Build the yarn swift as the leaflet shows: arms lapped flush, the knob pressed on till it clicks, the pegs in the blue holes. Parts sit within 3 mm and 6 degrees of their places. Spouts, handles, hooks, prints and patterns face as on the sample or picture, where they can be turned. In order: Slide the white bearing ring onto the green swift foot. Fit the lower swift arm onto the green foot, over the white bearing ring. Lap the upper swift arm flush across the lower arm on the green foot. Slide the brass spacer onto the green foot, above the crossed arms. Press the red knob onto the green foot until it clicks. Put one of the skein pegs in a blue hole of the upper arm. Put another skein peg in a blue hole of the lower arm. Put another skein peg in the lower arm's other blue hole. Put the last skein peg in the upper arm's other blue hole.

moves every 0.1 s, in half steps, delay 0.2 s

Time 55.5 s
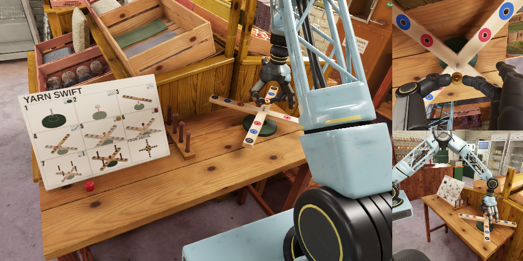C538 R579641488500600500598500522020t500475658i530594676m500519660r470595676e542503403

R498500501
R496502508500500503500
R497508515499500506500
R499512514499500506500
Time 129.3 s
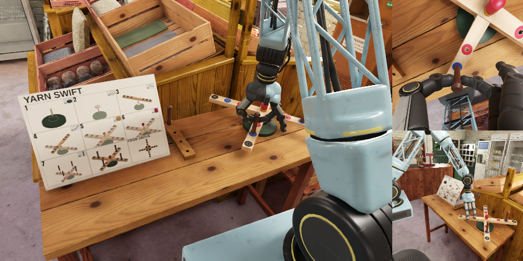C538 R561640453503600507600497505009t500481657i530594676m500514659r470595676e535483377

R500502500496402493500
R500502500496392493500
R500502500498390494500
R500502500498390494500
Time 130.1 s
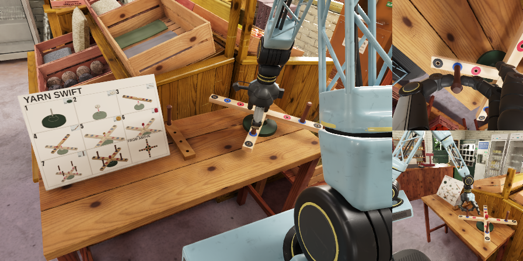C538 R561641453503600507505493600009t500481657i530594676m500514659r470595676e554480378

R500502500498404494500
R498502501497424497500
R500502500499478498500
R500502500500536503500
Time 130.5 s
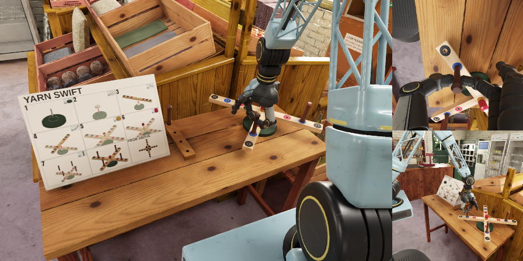C538 R561641453502600507440496580009t500481657i530594676m500514659r470595676e562480378

R497502500502580506500
R501502502504600507500
R503504500502598506500
R500502500502582506500
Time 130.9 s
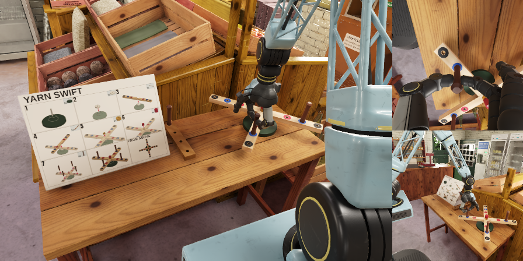C538 R561641453502600507481494598009t500481657i530594676m500514659r470595676e557480378

R500502500501534502500
R500502500500478497500
R500502500498430494500
R500502500498402494500
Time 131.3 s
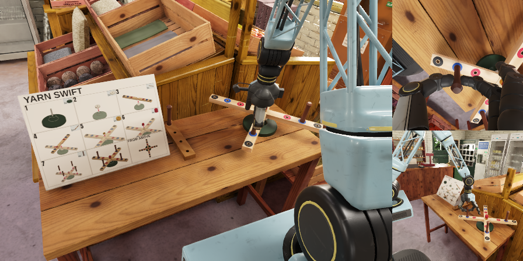C538 R561642453503600507501493600009t500481657i530594676m500514659r470595676e553480378

R500502500496388493500
R500502500496386493500
R500504500496386493500
R501504502496388493500
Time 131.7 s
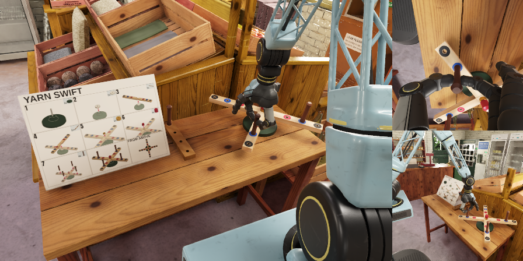C538 R561642453503600507430497571009t500481657i530594676m500514659r470595676e562480379

R501502502496388493500
R500502500496388493500
R500502500498390494500e542506504
R500502500498392494500
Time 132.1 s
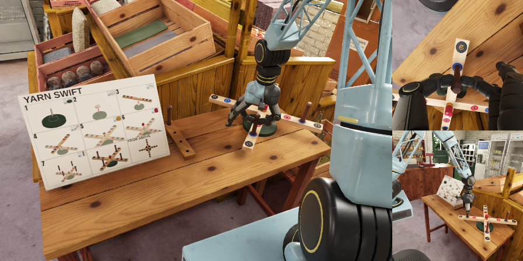C538 R561642453503600506400503507009t500481657i530594676m500514659r470595676e572481380

R500502500498404494500
R500502500498420494500
R500502500497446497500
R500502500499476498500
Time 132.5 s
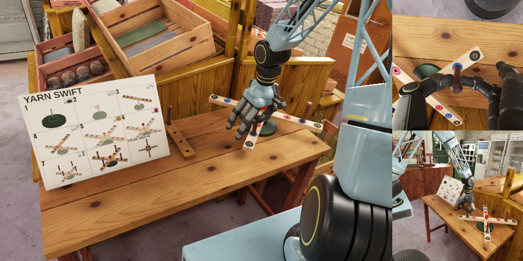C538 R561642453503600506419506442010t500481657i530594676m500514659r470595676e580482380

hold
hold
R500498503498502501500
R501492504495502504500
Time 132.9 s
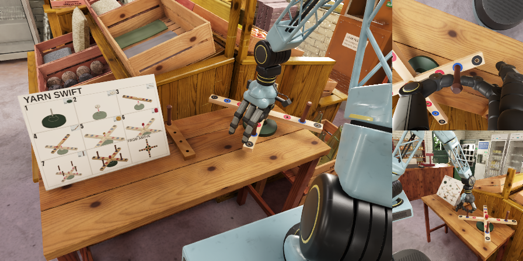C538 R561642453503600506426506433010t500481657i530594676m500514659r470595676e582483380

R501488504493502504500
R503488503493500504500
R501490504494500502500
R503492503494500502500t500506498m500484490
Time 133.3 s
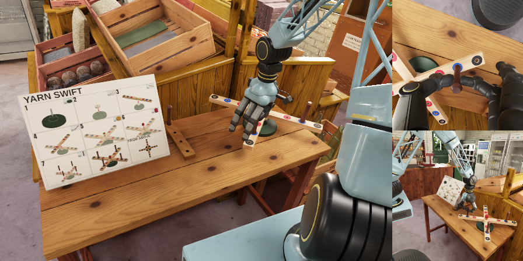C538 R562640454501600502426502433009t500481657i530594676m500514659r470595676e584483380

R501496502t500502499m500494497
Rt500499500m500500501
Rm500501500
Rt500499500
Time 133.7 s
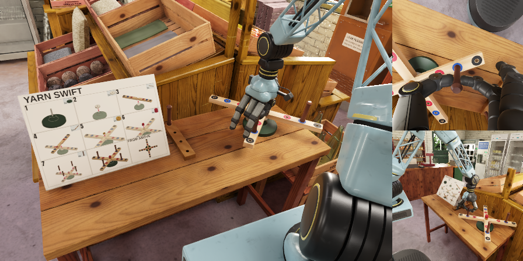C538 R562639454500600499426499433012t500480658i530594676m500515660r470595676e586484381

Rm500500499
Rt500497500m500502499
Rt500496500m500503499
Rm500503499
Rt500499500i500511494m500503500r500511494
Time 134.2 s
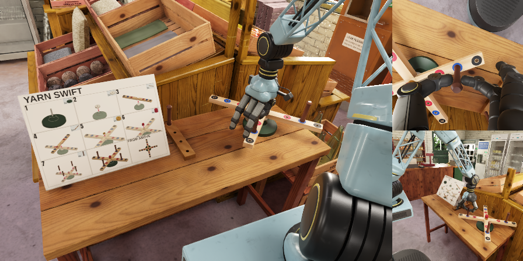C538 R562639454500600499426499433017t500477658i530594676m500518659r470595676e586484381

R500498500i500517491m500502501r500517491
R500486500t500498500i500517490m500505501r500522486
R500472500i500516490r500516489
R500454500i500513490r500512490
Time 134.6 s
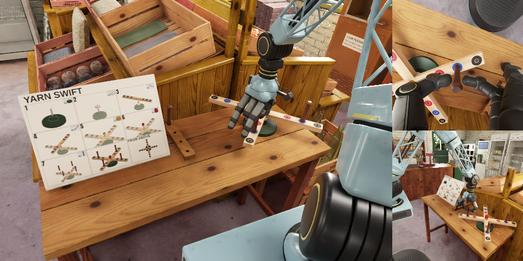C538 R562638454500600499426499433022t500476658i530609669m500521660r470611668e586484380

R500446500t500498500i500510492r500507494
R490454503500496500500i500506495r500505496
R475470507498488501500i500504497
R455488514497478503500
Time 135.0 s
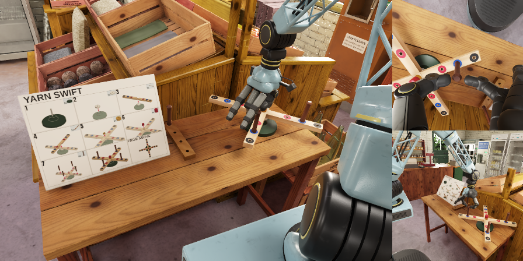C538 R560628455500600500427500431027t500474657i530624658m500524660r470625657e585480374

R437500521497470503500
R422508525498464504500
R413512527497462505500
R413514527497462505500
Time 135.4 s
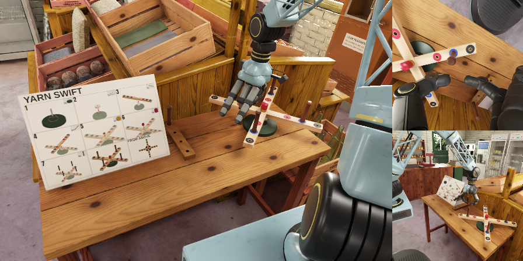C538 R549628458498600498442497419028t500473657i530625657m500524660r470625657e584482379

R412518528498460507500
R413518527501460507500
R413516527501460507500
R413516527499460506500
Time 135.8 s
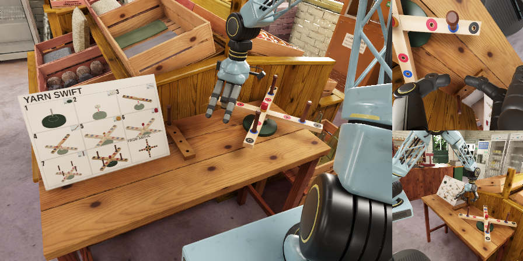C538 R531631464495600495467493406028t500473657i530625657m500524660r470625657e582490390

R411516527499460508500
R413518527499460508500
R415516526499462508500
R413516527502462509500
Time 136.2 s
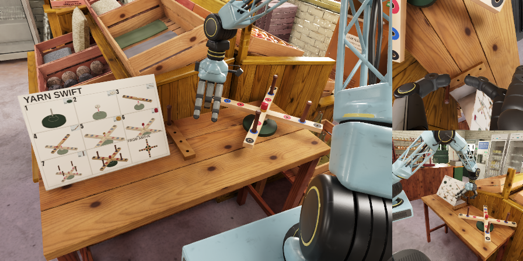C538 R512634469492599492497491400028t500473657i530625657m500524660r470625657e578500401

R412516528502462509500
R413516527502462509500
R416516527502462509500
R428514523502466509500
